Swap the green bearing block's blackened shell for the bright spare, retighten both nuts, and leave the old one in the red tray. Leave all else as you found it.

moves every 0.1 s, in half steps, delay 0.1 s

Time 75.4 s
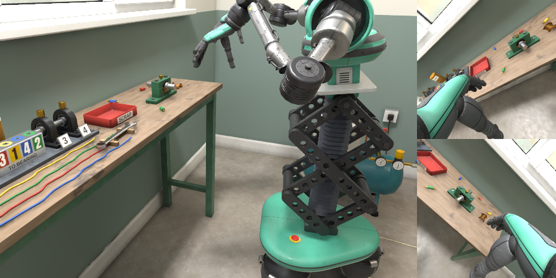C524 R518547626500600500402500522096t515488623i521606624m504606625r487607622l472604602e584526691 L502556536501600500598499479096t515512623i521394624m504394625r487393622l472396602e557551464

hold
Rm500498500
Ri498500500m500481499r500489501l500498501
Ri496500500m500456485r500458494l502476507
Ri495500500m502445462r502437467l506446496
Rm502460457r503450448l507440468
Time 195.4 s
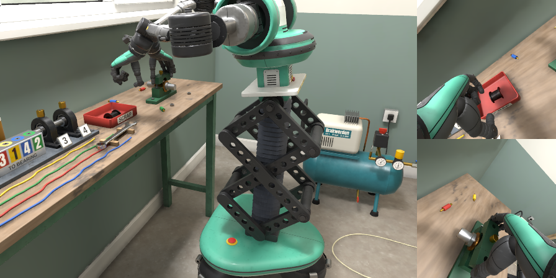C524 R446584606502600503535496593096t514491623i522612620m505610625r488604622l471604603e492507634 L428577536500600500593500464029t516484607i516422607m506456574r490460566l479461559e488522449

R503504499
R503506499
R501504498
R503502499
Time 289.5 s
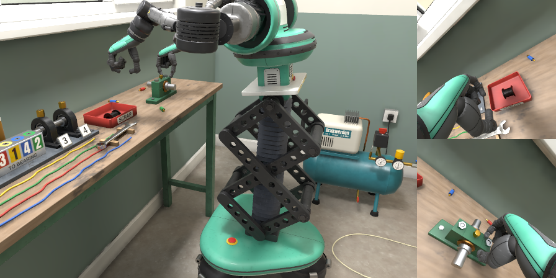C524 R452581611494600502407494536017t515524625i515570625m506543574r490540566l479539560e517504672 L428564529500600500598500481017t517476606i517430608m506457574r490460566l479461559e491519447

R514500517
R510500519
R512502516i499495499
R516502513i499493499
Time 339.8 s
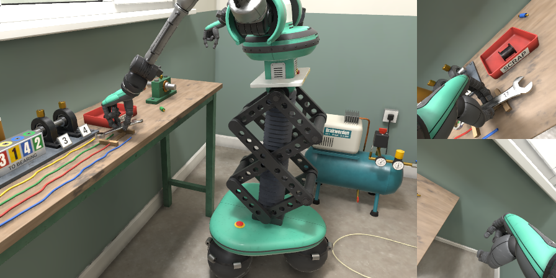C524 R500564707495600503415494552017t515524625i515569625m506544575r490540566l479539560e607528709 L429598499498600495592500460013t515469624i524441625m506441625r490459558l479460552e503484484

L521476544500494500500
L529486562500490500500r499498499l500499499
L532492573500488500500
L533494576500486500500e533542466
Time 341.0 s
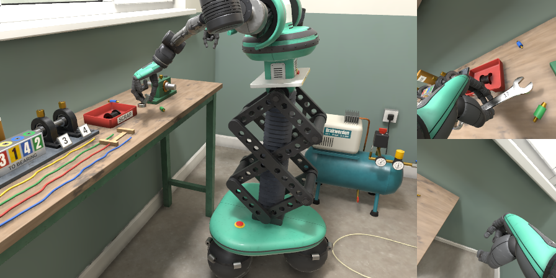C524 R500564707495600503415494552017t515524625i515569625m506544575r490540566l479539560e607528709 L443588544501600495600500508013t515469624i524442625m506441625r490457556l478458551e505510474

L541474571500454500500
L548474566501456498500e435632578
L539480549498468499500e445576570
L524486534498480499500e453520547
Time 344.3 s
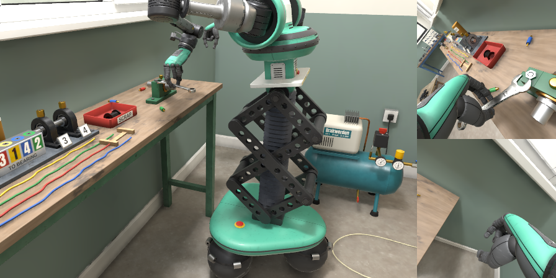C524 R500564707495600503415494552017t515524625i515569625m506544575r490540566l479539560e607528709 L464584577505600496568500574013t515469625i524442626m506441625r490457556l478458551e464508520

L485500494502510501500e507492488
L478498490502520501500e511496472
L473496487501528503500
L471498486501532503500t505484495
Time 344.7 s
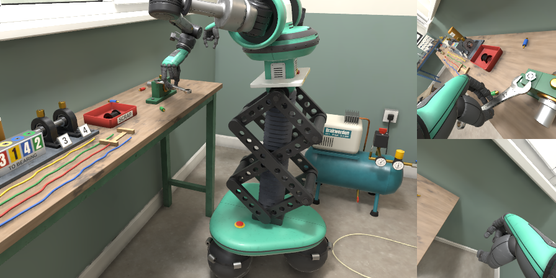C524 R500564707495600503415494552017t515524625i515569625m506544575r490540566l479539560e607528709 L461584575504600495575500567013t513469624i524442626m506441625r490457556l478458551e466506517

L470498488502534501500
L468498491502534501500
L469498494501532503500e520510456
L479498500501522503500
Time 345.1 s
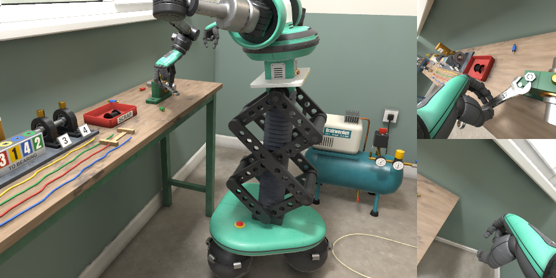C524 R500564707495600503415494552017t515524625i515569625m506544575r490540566l479539560e607528709 L455584572503600494588500547013t513469624i524442625m506441625r490457556l478458551e470506508

L490498506
L495496509t506484495
hold
L499498506
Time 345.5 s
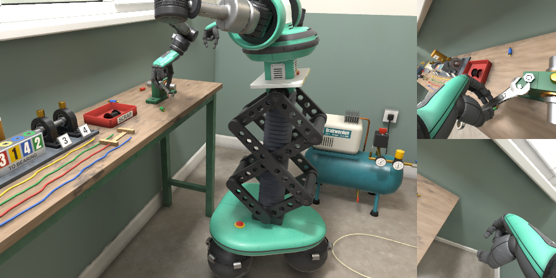C524 R500564707495600503415494552017t515524625i515569625m506544575r490540566l479539560e607528709 L453584571502600494591500541013t513470624i524442625m506441625r490457556l478458551e471507504

hold
hold
L502498501
L508498498500498500500
L513498501500492500500
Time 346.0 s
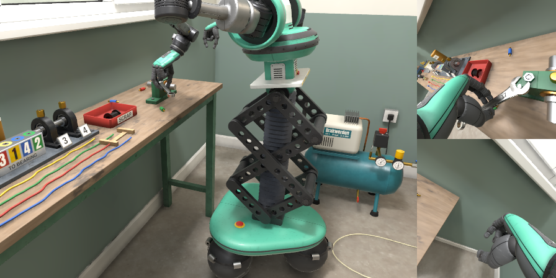C524 R500564707495600503415494552017t515524625i515569625m506544575r490540566l479539560e607528709 L454584571502600494591500541013t515470624i524442626m506441625r490457556l478458551e471507504

L519498504500484500500
L521498507500478500500
L522498510500476500500
L521500512501476498500
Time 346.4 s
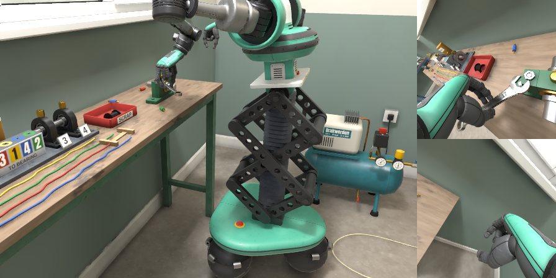C524 R500564707495600503415494552017t515524625i515569625m506544575r490540566l479539560e607528709 L457584572502600495585501552013t516470625i524442626m506441625r490457556l478458551e469507508

L521500512501476498500
L521500512498476499500
L519498511498476499500
L517498510501478498500m500504499e492500527
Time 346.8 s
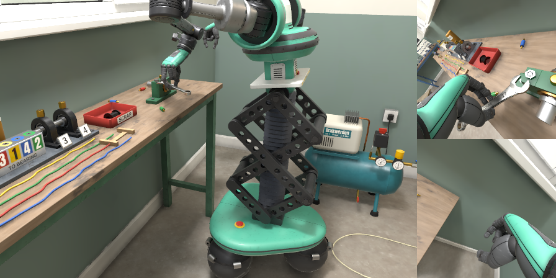C524 R500564707495600503415494552017t515524625i515569625m506544575r490540566l479539560e607528709 L462584575503600495575501566013t516470625i524442626m506441625r490457556l478458551e466508515

L514500508501484498500e494490522
L509498505500492500500
hold
hold
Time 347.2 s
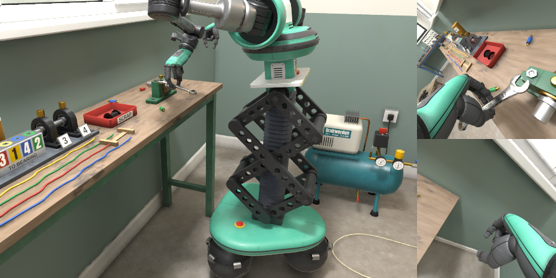C524 R500564707495600503415494552017t515524625i515569625m506544575r490540566l479539560e607528709 L464584576504600496568500573013t516470624i524442626m506441626r490457556l478458551e465507520

hold
L494498503500504500500
L489496508500508500500
L489496508500508500500
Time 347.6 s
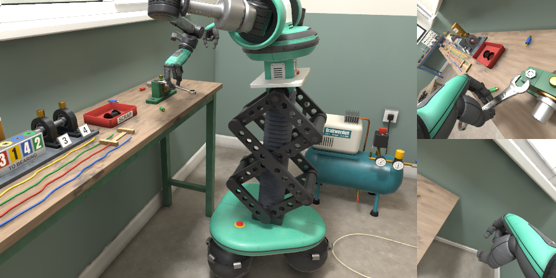C524 R500564707495600503415494552017t515524625i515569625m506544575r490540566l479539560e607528709 L463584577504600496569500572013t516470624i524442626m506441626r490457556l478458551e465507520

L493498505
L491498500502504501500
L486498492502508501500
L481498485500520500500
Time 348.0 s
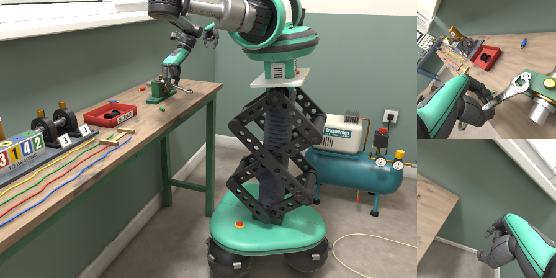C524 R500565707495600503415494552017t515524625i515569625m506544575r490540566l479539560e607528709 L461584578504600496572500569013t516470624i524442626m506441626r490457556l478458551e465507519

L478500483500528500500
L475498484499532502500
L474498485501534503500
L474498490502534501500
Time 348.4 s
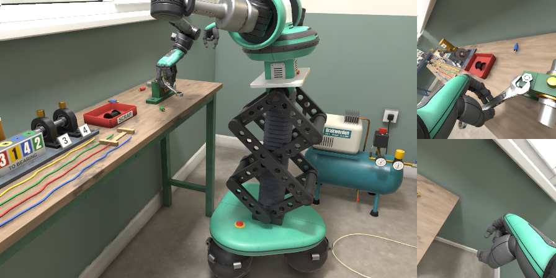C524 R500564707495600503415494552017t515524625i515569625m506544575r490540566l479539560e607528709 L456584574503600495585500553013t515469624i524442626m507441626r490457556l478458551e468506512

L474500493500530500500
L483500497499518502500
L495500502
hold
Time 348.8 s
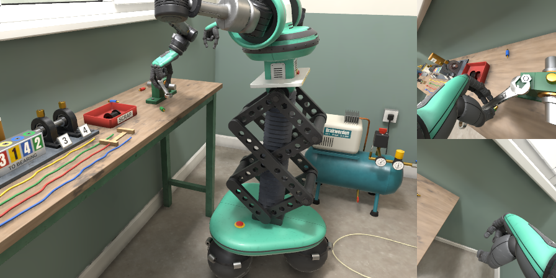C524 R500564707495600503415494552017t515524625i515569625m506544575r490540566l479539560e607528709 L452584572502600494593500537013t515470624i524442626m507441626r490457556l478458551e471507504

hold
hold
L503498499
L509498496
L515498497500492500500
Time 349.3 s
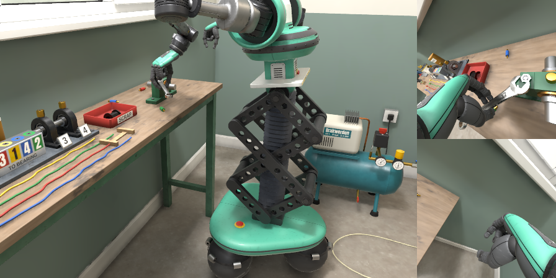C524 R500564707495600503415494552017t515524625i515569625m506544575r490540566l479539560e607528709 L453584572502600494593501537013t515469624i524442626m507441626r490457556l478458551e471507504

L518500501501484498500
L519500506501478498500
L520500509500476500500
L521498512498476499500
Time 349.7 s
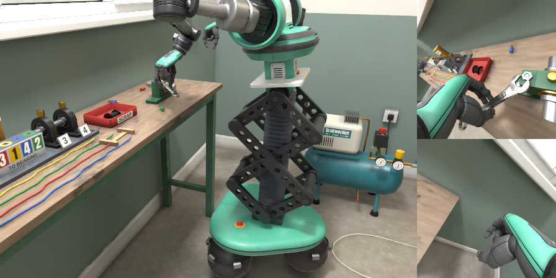C524 R500564707495600503415494552017t515524625i515569625m506544575r490540566l479539560e607528709 L456584573503600495588500548013t516470624i524442626m507441626r490457556l478458551e470507507

L521498512499476497500e485494540
L521498512501474498500
L520498509500476500500
L518500508500480500500
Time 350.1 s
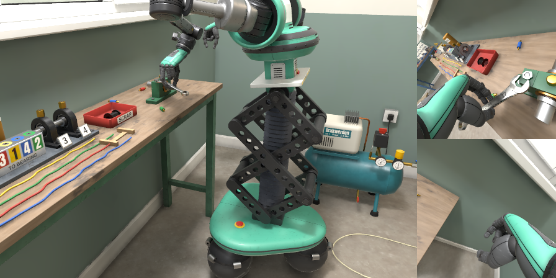C524 R500564707495600503415494552017t515524625i515569625m506544575r490540566l479539560e607528709 L461584575503600496577500563013t516470624i524442626m507441626r490457556l478458551e467506514

L514500508500484500500
Lt502484496
L503498499498496499500
L501498498
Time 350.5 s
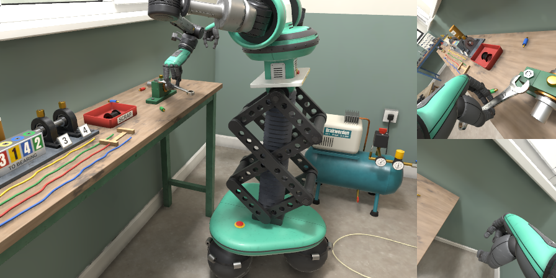C524 R500565707495600503415494552017t515524625i515569625m506544575r490540566l479539560e607528709 L463584577504600496571500570013t515470625i524442626m507441626r490457556l478458551e465507519

hold
hold
L500498504501498498500
L498496508503496499500
L497496510502496501500
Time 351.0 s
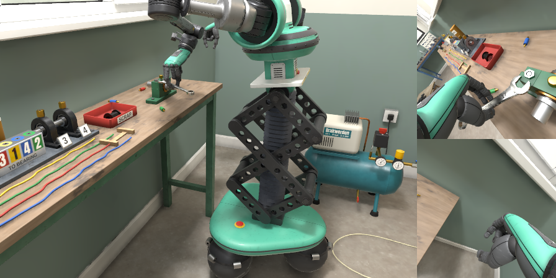C524 R500564707495600503415494552017t515524625i515569625m506544575r490540566l479539560e607528709 L463584577505600496570500571013t515470625i524442626m507441626r490457556l478458551e465507520

L494498506
L491498500500504500500
L486498492500510500500
L483498486500518500500
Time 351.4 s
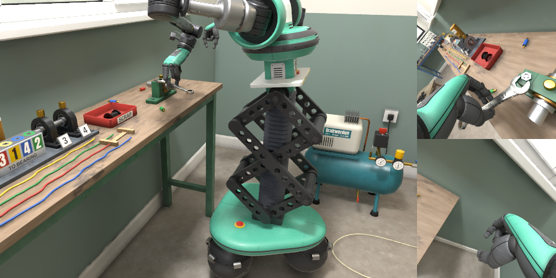C524 R500565707495600503415494552017t515524625i515569625m506544575r490540566l479539560e607528709 L461584578504600496571500571013t515470625i524442626m507441626r490457556l478458551e465507519

L478498483500528500500
L475498484499532502500
L474498485501534503500
L475500488502534501500t505484495m500505498
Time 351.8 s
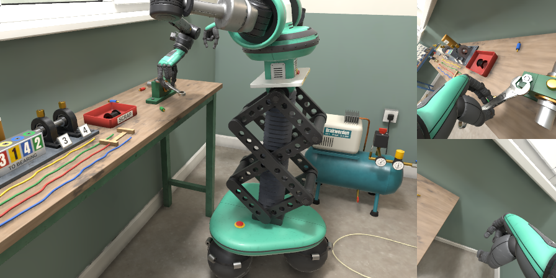C524 R500564707495600503415494552017t515524625i515569625m506544575r490540566l479539560e607528709 L457584575504600495581500558013t514470625i524442626m506441626r490457556l478458551e467506513

L474500493502532501500
L483500497499520502500
L495500502
hold
